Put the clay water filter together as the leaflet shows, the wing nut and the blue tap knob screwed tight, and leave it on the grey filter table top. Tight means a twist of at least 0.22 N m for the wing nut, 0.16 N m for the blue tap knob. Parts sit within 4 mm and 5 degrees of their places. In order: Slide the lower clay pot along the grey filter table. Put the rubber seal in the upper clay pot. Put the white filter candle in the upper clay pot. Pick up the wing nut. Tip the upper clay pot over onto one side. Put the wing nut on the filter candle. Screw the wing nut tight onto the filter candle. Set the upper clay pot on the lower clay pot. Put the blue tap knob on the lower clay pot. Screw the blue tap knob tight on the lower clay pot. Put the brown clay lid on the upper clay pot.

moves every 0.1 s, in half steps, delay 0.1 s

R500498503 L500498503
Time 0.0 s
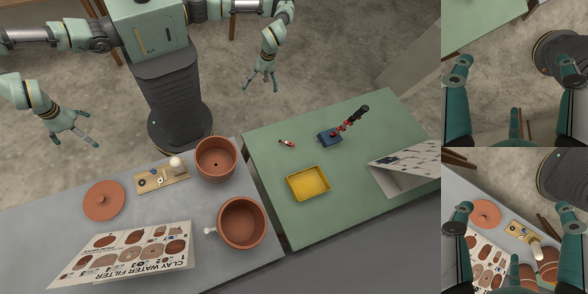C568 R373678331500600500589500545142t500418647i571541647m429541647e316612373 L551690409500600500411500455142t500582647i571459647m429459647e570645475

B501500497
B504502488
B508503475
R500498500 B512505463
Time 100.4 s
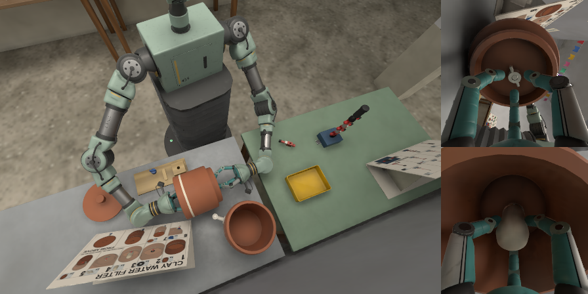C568 R477728286592500540519411458046t500466646i527513646m474513646e388691313 L505729298408500461532441426039t500527647i524486647m477486646e561713391

L474498493527500512500t500494500i495503500m504502500
L479496493t500494500i495502500m505503500
L488496497t500494500i495502500m505503500
L496496501500500500500t500494500i495503500
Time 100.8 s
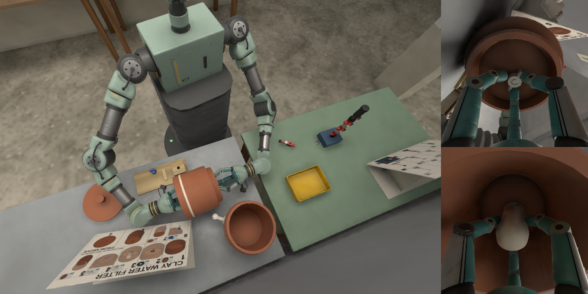C568 R477728286592500540506401486046t500466646i527512646m474513646e387693314 L501729297408500461537469413027t500520647i519489647m481489647e560713389

Lt500500499i495503500m505503500
Lt500495497i495503497m506504497
Lt500487494i486508492m515509492
Rt499523491i489488494 Lt500480490i478512485m522512485
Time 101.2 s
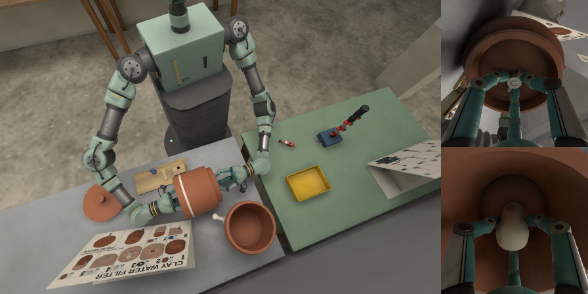C568 R477728286592500540506401486046t500466646i527512646m474513646e387693314 L501729297408500461537469413021t500518647i517491647m484491647e560713389

R501494504522500508500 L500496503480500490500t500481491i479512487m521511487
R501494504560500524500 L500496503445500475500t500486493i483509490m517510490
R501494504595500540500 L498496504411500461500i484509491
R501496504614500548500 L498496504393500454500
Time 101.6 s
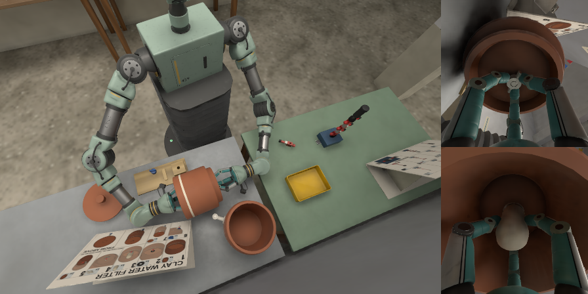C568 R477728286592500539514406468046t500466646i527512646m475513646e387693314 L501729296408500461534452419019t500516646i515491646m484491646e560713389

R501494502621500550500 L498496504386500452500
R501494504622500552500 L498496504385500450500
R501494504623498553500 L500498503385500450500
R501494504622498552500 L500496503385500450500
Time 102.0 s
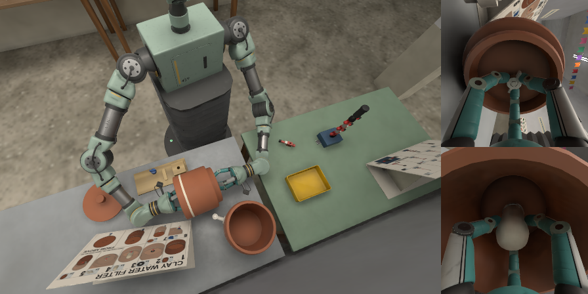C568 R477728286592500539535456418046t500466646i527512646m474513646e388690312 L501729296408500461514406468019t500516646i516491646m484491646e558714389

R501494504624500551500 L500496503385500450500
R501494504624500551500e516478482 L500496503385500450500
R501494504623500553500 L500496503385500450500
R502494503623500553500 L501498504385500450500
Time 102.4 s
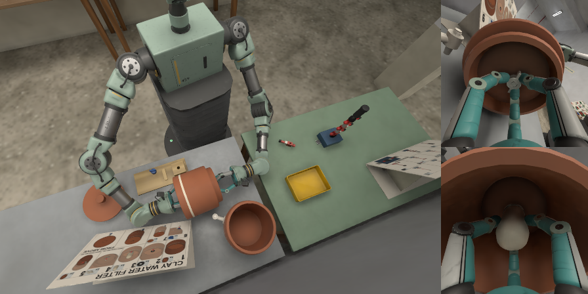C568 R476728286592500540538532413046t500466646i528512646m475513645e389686309 L501728296408500461486407533019t500516646i515490646m484491647e556715389

R502494503602500542500 L501498504404500458500
R501494504564500526500 L501498504439498474500
Rt499523492i488490495m517482491 Lt500485493i482511489m521510488
Lt500483492i480513488m523511486
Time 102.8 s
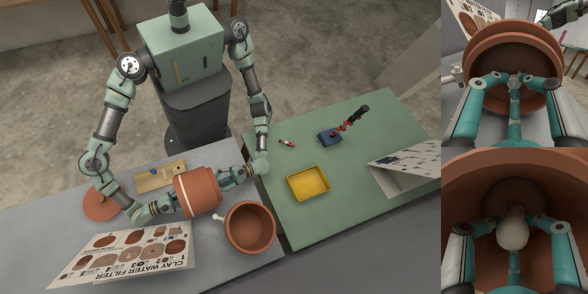C568 R476728286592500540524579443046t500466646i528512646m475513645e390682307 L500729297408500461469439573019t500516646i515490646m483491647e555716390

L501496502499500498500t500485493i482511490m521510488
R502494503 Lt500483492i480512488m524511486
Lt500481490i478513485m526512483
Lt500486493i483511490m520510489
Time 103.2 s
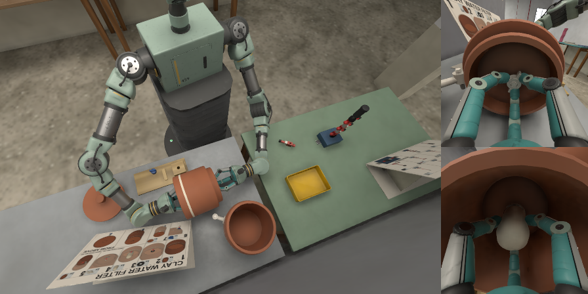C568 R476728286592501540524579444046t500467646i528513646m475514645e390682307 L500728297408500461468440574019t500516646i515491646m484491647e555716390

Lt500495498i494504497m507504497
L502498503t500501500i501500500m499500500
Lt500502500i502499500m498499500
Lt500503500i503498500m497498500
Lt500504500i503498500m497498500
Rt499523491i487490494 Lt500509500i506496500m494495500
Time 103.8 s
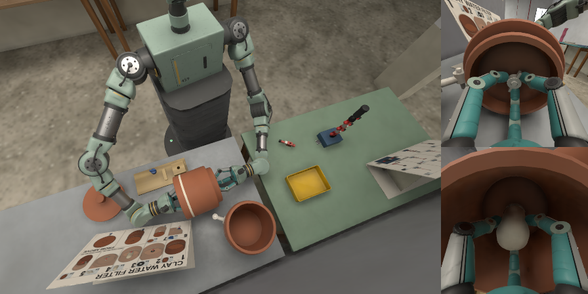C568 R476728286592501540524579444046t500467646i528513646m475514645e390682307 L501729296408500461468440573025t500519647i518489646m481490647e556716390

Li505497500m495496500
Lt500505500m498498500
hold
Li501500500
hold
L501496504
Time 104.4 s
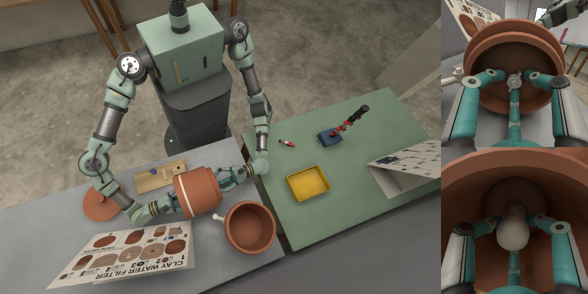C568 R476728286592501540524579444046t500467646i528513646m475514645e390682307 L501729296408500460468440573038t500527647i523486646m477487647e556716390

L505496506
L511496507
L519496511
R502494503493500495500 L523496513507500505500
R502494503457500478500 L520496512543500519500
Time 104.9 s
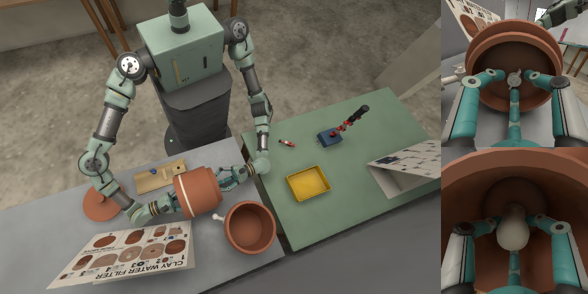C568 R476728286592501540524579444046t500467646i528513646m475514645e390682307 L502729297408500461468440573038t500527647i523486646m477487647e556716390

R501494504414500461500 L512496509588500538500
R501494504381500446500 L504496505622500552500
R501494504368500441500 L500496503634500558500
R501496504363500439500 L500496503635500559500
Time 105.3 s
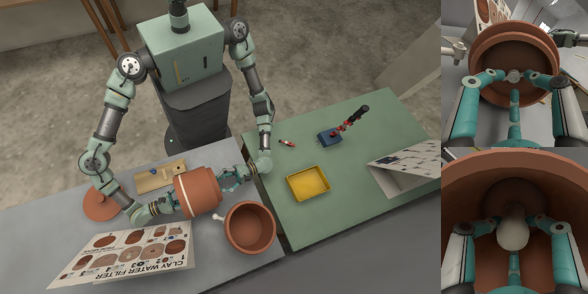C568 R477728286592500540537538415046t500467646i527513646m475514646e389684308 L504729298408500461485408535038t500527647i523486646m477487647e559716391

R501496504362500438500 L501498504637500561500
R501496504362500438500 L501496504638500559500
R501496504363500439500 L501498504638500559500
R501494504363500439500 L500496503638500559500
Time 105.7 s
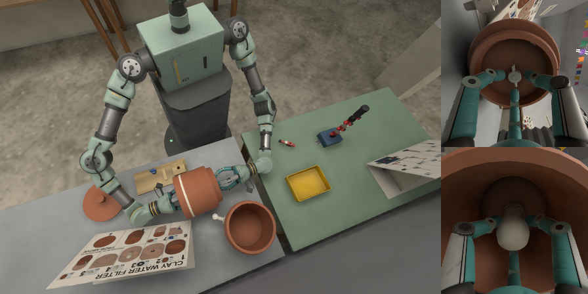C568 R477728286592500540535453419046t500467646i527513646m474513646e388688311 L505729298408500461518411458038t500527647i523486646m477487647e560714391

R501494504370500442500 L497496502630500556500t500495500i497502500m505502500
R501494504407500459500 L488496497593500541500i496502500m505503500
R501496504450500478500 L479496493550500522500t500495500i496502500m505503500
R501496504484500492500 L477496493t500495500i496502500m505503499
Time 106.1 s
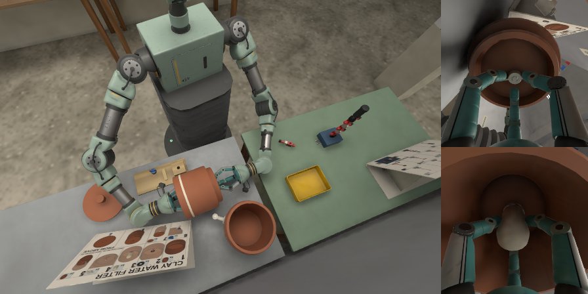C568 R477728286592500540513406469046t500467646i527513646m474513646e387692313 L504729298408500461537466414031t500523647i521488646m480489647e562712390

L482496496t500495500i496502500m505503499
Lt500495500i496502500m505503500
Li496502500m501500500
Lt500500499i495502500
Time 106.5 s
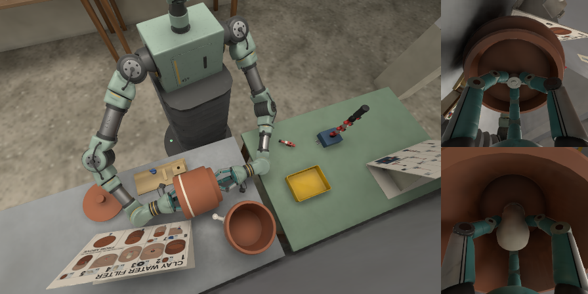C568 R476728286592500540512405472046t500467646i527513646m474513646e387693313 L501728297408500461537469412023t500518647i518490647m483490647e561712389

Li495503500m500500499
Lt500498499i498501499m502501499
R502494503507500502500 L498496501492500496500t500491497i490505495m512506495
R502494503545500518500 L498496501455500482500t500485494i483509490m519510490
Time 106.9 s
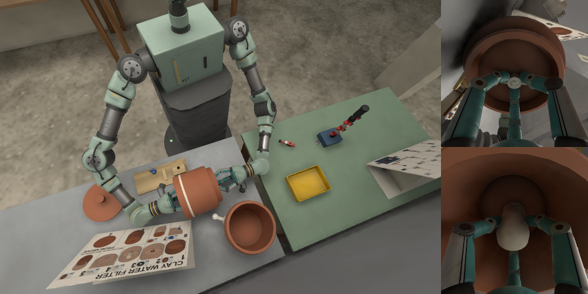C568 R476728286592500540512405472046t500467646i527513646m474513646e387693313 L501729297408500461537469413022t500519647i517491647m483490647e560713389

R502494503588500538500 L500496503415500463500t500485493i482509489m519511489
R501494504622500552500 L498496504382500450500t500485493i482511489m520511489
R501494504634500558500 L498496504369500443500t500487494i483511490m519509490
R501494504638500559500 L500496503366500442500
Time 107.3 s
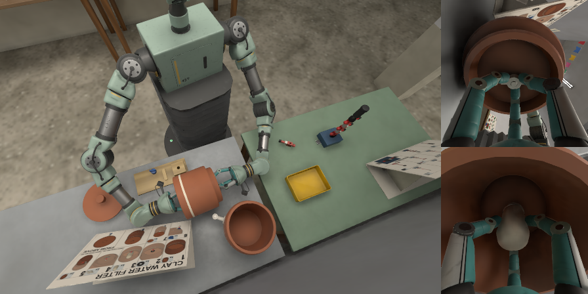C568 R477728286592500540530434431046t500467646i527513646m474513646e388691312 L501729296408500461526426438019t500516646i515491646m484492646e559713389

R501494504640500558500 L500496503363500442500m519508490
R501494504640500558500 L500496503363500442500t500485492i481512488m521510488
R502494503640500558500e520476480 L500498503363500442500t500484492i480513487m522510487
R502494503640498558500 L500496503365500441500i479514486m524511486
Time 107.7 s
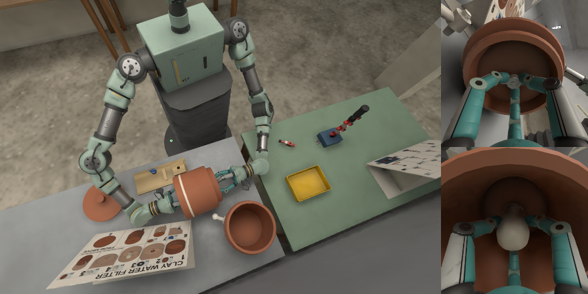C568 R476728286592500539539515409046t500467646i527513646m474513646e388687310 L500729296408500461496401511019t500516646i515491646m484492646e557715389

R502494503633498556500 L500498503372498443500t500482490i477515484m526512484
R502492503595500540500 L501496502408498460500m526511484
R501492504552500520500 L500496503450500478500
Rt499523491m517480490 Lt500482491i478516485
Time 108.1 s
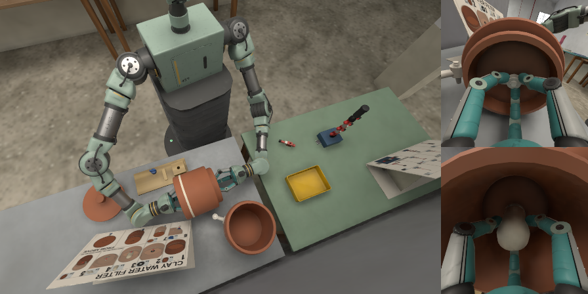C568 R477728286592500540524578443046t500468646i528513646m475514646e390683307 L500729296408500460470433568018t500516646i515490646m484493646e556716390

hold
L500496503498500501500
Lm527509485
hold
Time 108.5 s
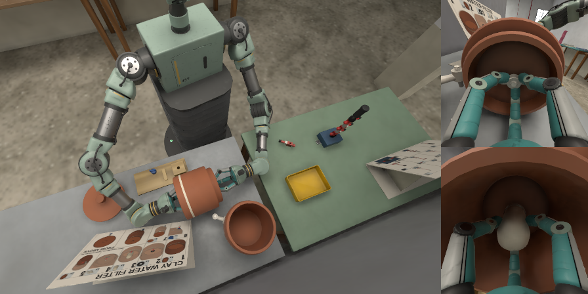C568 R476728286592500540523581446046t500468646i528514646m475515646e390682307 L500729296408500461469436571018t500516646i515491646m484493646e556716390

hold
Lt500491496i488509494m514505494
Lt500501500i499500500m500501500
Lt500501500i501499500m499499500
L500496503t500502500i502498500m498499500
Lt500503500i503498500m497498500
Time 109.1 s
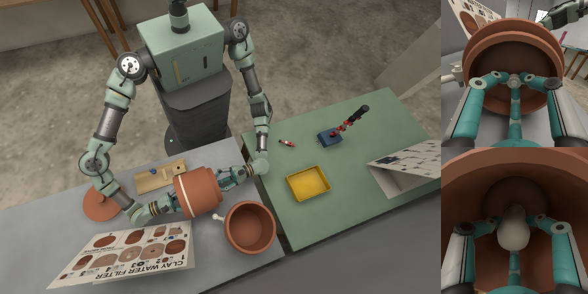C568 R476728286592500540524580445046t500468646i528514646m475514646e390682307 L500729296408500461470436571022t500518647i516490647m482492647e556716390

L500496503t500508500i507496500m494495500
Lt500509500i508496500m494493500
Lt500506500m494493500
Li503499500m496494500
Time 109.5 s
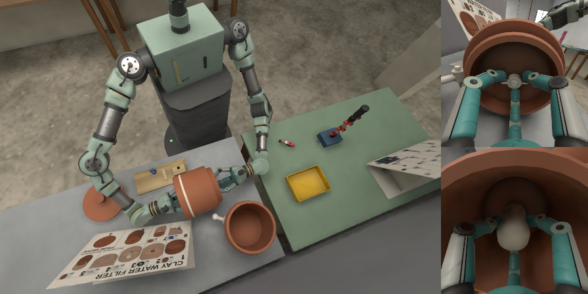C568 R476728286592500540523581446046t500468646i527514646m474514646e390682307 L500729296408500461470436571036t500526647i523487647m477488646e556716390

Lm498497500
Li500501500m500499500
Lt500499500i499501500m500501500
L504496505t500495498i494504498m505504498
Rt499522491i487490494 L508496507t500492497i490506496m510507496
L515496509t500501500i501500500m501501500
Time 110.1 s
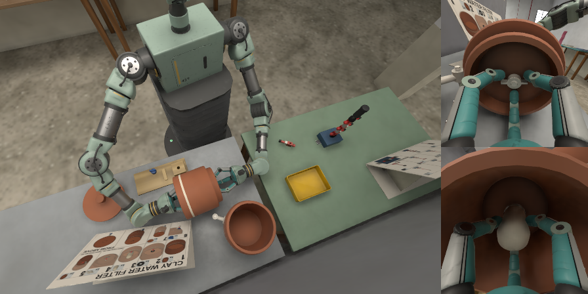C568 R476728286592500540523581446046t500468646i527514646m474514646e390682307 L500729296408500461470436571038t500526646i523487646m475485646e556716390

L523496513m498499502
R502494503479500489500 L523496513523500510500
R502494503437500471500 L516498510564500526500
R502494503399500455500 L505498506603500544500i501499501
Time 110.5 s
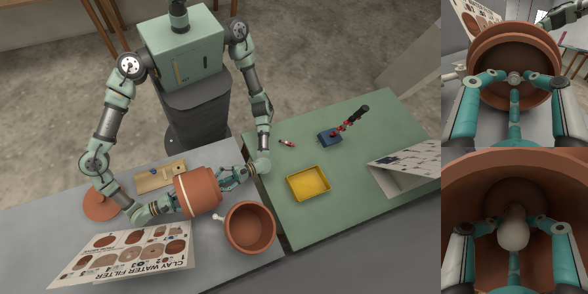C568 R477728286592500540524579444046t500468646i527515645m474514646e390683307 L503729298408500461470435570036t500526646i523488646m477487646e558716391

R501494504377500444500 L501496504623500553500
R501494504370500442500 L500496503631500557500e499494493
R501496504369500440500t499522491i489488495m519481489 L501496504632500559500
R501496504369500440500 L500496503632500559500
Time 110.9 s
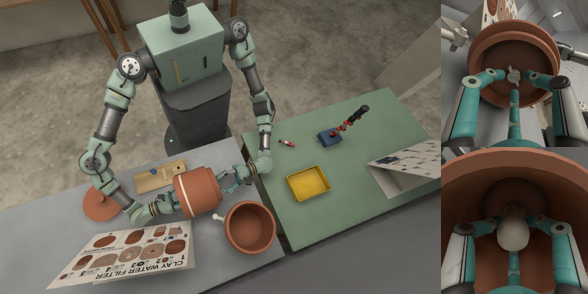C568 R477728286592500540539522410046t500468646i526515645m473513646e389686309 L504729298408500461494401515038t500527646i524487647m477487647e559715391

R501496504370500442500 L501496504631500557500
R501494504369500443500 L501496502633500556500
R501494504369500443500 L502496503633500556500
R501496504391500451500 L493496501611500548500t500496501i495503500m504503500
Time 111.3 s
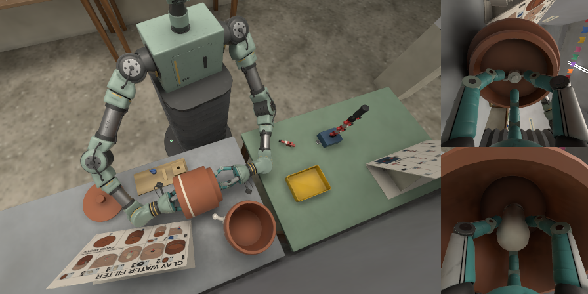C568 R477728286592500540533442425046t500467646i527514646m473513646e388690312 L504729298408500461525422442038t500527646i524487647m477487647e560714391

R501496504433500469500 L482496496569500530500
L474498493t500496500i495503500m505503500
L478496494t500494500i495503500m505502500
L488496497t500494500i495503500m505502500
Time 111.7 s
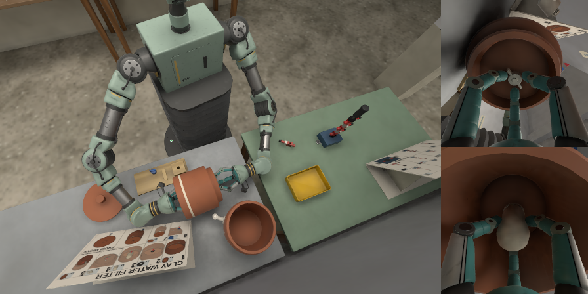C568 R477728286592500540517409462046t500467646i527514646m473513646e388692313 L502729297408500461537465414029t500523647i520489647m480489647e560713389

L496496501t500495500i495503500m505502500
Lt500500499i494503500m505503500
Lt500501499i494504499m500501499
Lt500494498i494504497m506504497
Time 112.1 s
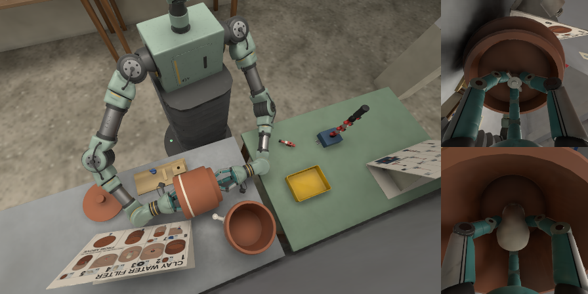C568 R477728286592500540517409462046t500467646i527514646m474513646e387692313 L501729296408500461537466414022t500520647i516490648m484490648e560713389

Lt500485495i486508492m515508492
R501496504522500508500 L497494502475500491500t500479490i478513485m524513485
R501496504564500526500 L497496502436500474500t500478489i476515483m526514483
R501494504602500542500 L497496502397500456500
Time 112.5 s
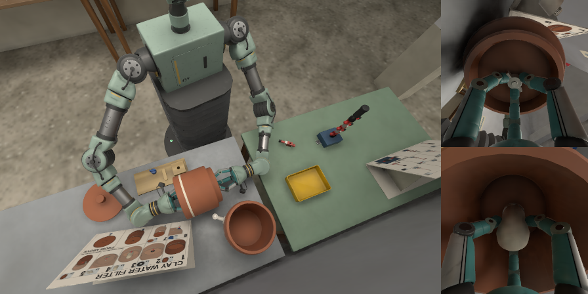C568 R477728286592500540519412457046t500467646i527514646m474513646e388692313 L501729296408500461536460416019t500518647i514491647m484491647e560713389

R502494503623500553500 L497496502374500446500t500480490
R501494502630500556500 L497496502367500444500
R502494503633500556500 L497496502366500442500
R502494503633500556500 L497494502366500442500i479519484m527511484
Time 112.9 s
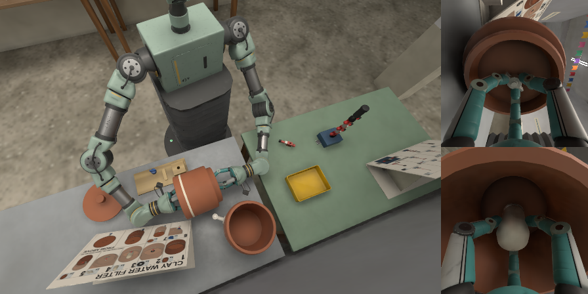C568 R477728286592500540538468413046t500467646i527513646m474513646e388689311 L500729296408500461515408464019t500517646i512488647m483493646e558714389

R501492504633500556500e515474480 L497494502366500442500
R501492504633500556500 L497494502366500442500i481522484m528508484
R501492504633500556500 L497494502366500442500
R502492503610500546500 L497496502388500451500i482523484m529506484
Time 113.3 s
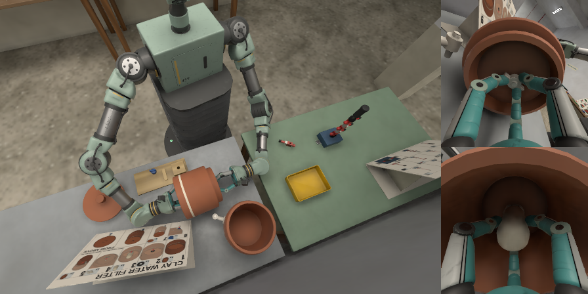C568 R477728286592500540534548420046t500468646i527514646m474514646e389685309 L500729296408500461483409538018t500517646i511487646m483495646e556716390

R502490503571500528500 L497494502428500470500
Rt499521491i482492493m519479488
Rt499519492i477490492m521485489 Lt499481490i482524484
R501496502t499515494i475488491m522493491
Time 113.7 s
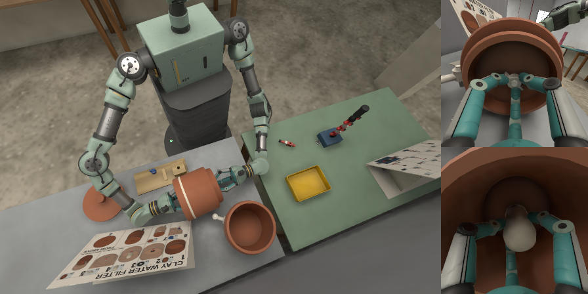C568 R477728286592499539524581446043t500476643i534514646m473504644e390682307 L500729296408500460469436570018t500517647i513488646m484493646e555716390

Rt499514494i474486490m523497492 L498496504t499481490m529506484
Rt499516492i468483485m527495488 Lt499485493i483515489m520508489
Rt499525486i457477474m538489478 Lt500495498i495507497m508502497
Rt499525486i455476472m540489476 Lt500501500i500499500m499500500
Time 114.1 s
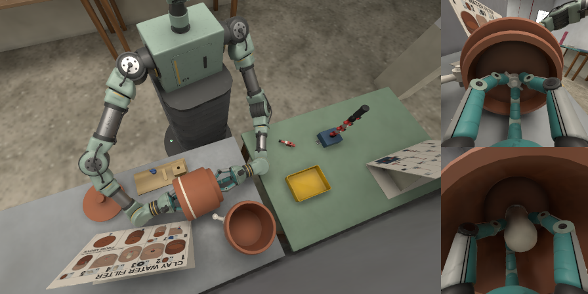C568 R477728286592499540524581447042t500477643i534515647m474505644e390682307 L500729296408500460469436570018t500517647i513489646m484493646e555717390

Rt499525486i454476471m540490476 Lt500502500i501499500m498499500
Rt499524486i454476469m540491476 Lt500503500i502498500m497499500
Rt499524487i455477472m540492477 L498496504t500504500i503499500m496498500
Rt499523487m541493476 Lt500507500i508498500m494495500
Li510499500
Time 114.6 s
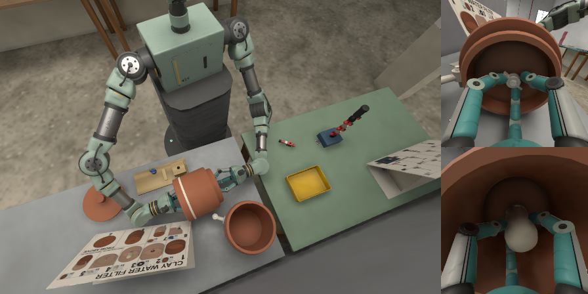C568 R477728286592499539524581446041t500478643i534515646m475505644e390682307 L500729296408500460469436571027t500522647i516486646m480491647e555716390

Rt499522487m542495476 Li510500501m497496500
Li509501501
Rt499522488i454477471m543496476 Li508502501m499498500
Rt499521489m543497475 Lt500501500
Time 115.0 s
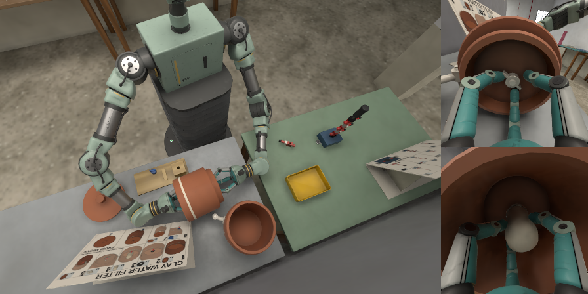C568 R477728286592499539523581446041t500479643i534516646m475506644e390683307 L500729296408500460470436571037t500526647i522485646m477487647e555716390

L501494504
Rt499520490m544497474 L504494505i506503501
L509494508i505503501
Rt499518491m543497475 L517496509i504504501m500501500
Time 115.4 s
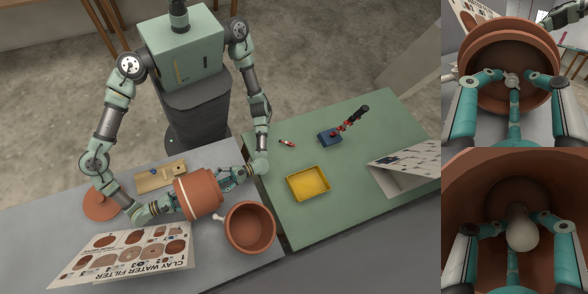C568 R477728286592499539523581446040t500479643i536515646m476508644e390683307 L501729296408500460470436570041t500527647i526484647m476486647e555716390

R500496503492500496500 L523496513504500502500i501504501
R501494502461500482500t500517491i451480470m543496475 L520498512535500516500i498504500
R501494502423500466500t500516492i449482470 L512498509572500530500i495501500
R501494502393500454500t500514493i448483470 L504498505599500542500i495499499
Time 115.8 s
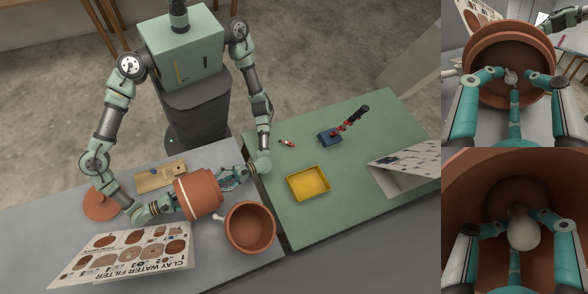C568 R477728286592500540527574438040t500481642i538513646m478513645e390683307 L504728298408500460473428564041t500527647i528488648m476487647e557716391

R501492502382500447500t500513493i448483470 L500496503608500547500i496498499
R501490502378500445500t500512494 L501496504611500548500
R503490500377500444500m546496473 L501498504612500549500
R502490503377500444500i453471466m548500472 L502498503611500548500
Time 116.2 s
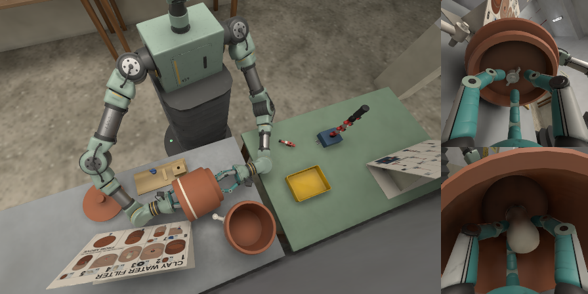C568 R476729286592500540540511409040t500481642i529524646m472505645e389686309 L504729298408500461497400508038t500527647i524487647m476487647e559715391

R503490500377502444500i457468466m551505472 L500498503611500548500
R501492502378502445500i461465467m552507472 L500496503611500548500
R501492502378502445500i464464466m554511472 L501496504612500549500
R500494503377502447500t499514493i468463468m555514472 L501496504612500549500
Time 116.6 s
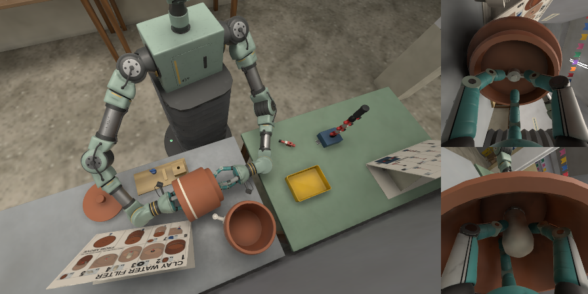C568 R477728286592500540532439427040t500480643i518526643m467493642e388690311 L504729298408500461523419447038t500527647i524487647m476487647e560714390

R500492503384502449500t499515493i471461471 L498496501605500547500t500495500i496502500m504502500
R501490502415502463500t499515493i475460474m554516473 L488496497576500532500t500494500
R503490500453502479500t499517492i474460473 L478496494541500516500t500494500i496502500m505502500
L475496494t500494500i496502500m505502500
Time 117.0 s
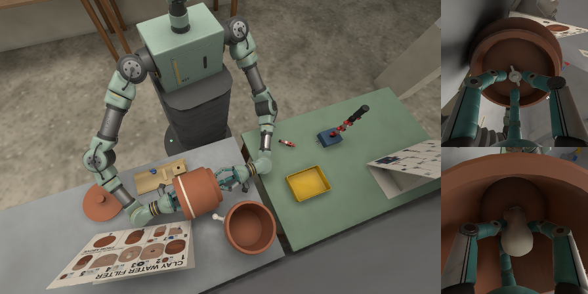C568 R476729286591500540511404475041t500476644i523519644m469492642e388693314 L503729297408500461537466413031t500523647i521488647m479488647e562712390

Rt499522489m552517474 L482496496t500494500i496502500m504502500
Rt499524489m551518476 Lt500499499i496502500m503503500
Li496502500m503504500
Rt499525488i465472471 Li496503500m501503500
